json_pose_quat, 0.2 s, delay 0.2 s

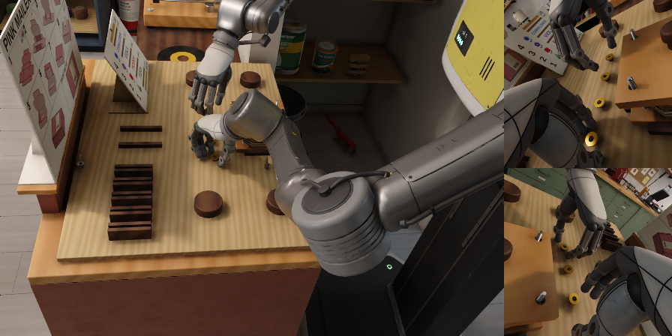R 580 -221 63, 2 5 -100, 48 88 5, 44, tips 14 21 134, 25 81 136, 7 80 135, -11 81 131. L 569 -74 31, 3 -3 -100, -66 75 -4, 31, tips 15 -27 134, 25 -74 135, 6 -74 135, -11 -75 131. Base. Camera 581 695 735, -10 -72 -69, -99 3 11
{"right": {"position": [0.580, -0.221, 0.063], "rotation": [0.004, 0.245, 0.969, 0.025], "gripper": 0.044, "thumb": [0.014, 0.021, 0.134], "index": [0.025, 0.081, 0.136], "middle": [0.007, 0.080, 0.135], "ring": [-0.011, 0.081, 0.131]}, "left": {"position": [0.569, -0.074, 0.031], "rotation": [0.009, -0.355, 0.935, -0.017], "gripper": 0.031, "thumb": [0.015, -0.027, 0.134], "index": [0.025, -0.074, 0.135], "middle": [0.006, -0.074, 0.135], "ring": [-0.011, -0.075, 0.131]}, "base": [0.000, 0.000, 0.000]}

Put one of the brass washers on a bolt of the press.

{"right": {"thumb": [0.014, 0.020, 0.134]}, "left": {"position": [0.569, -0.074, 0.030], "gripper": 0.021, "thumb": [0.016, -0.031, 0.134], "index": [0.025, -0.069, 0.135], "middle": [0.006, -0.068, 0.135], "ring": [-0.011, -0.068, 0.131]}}
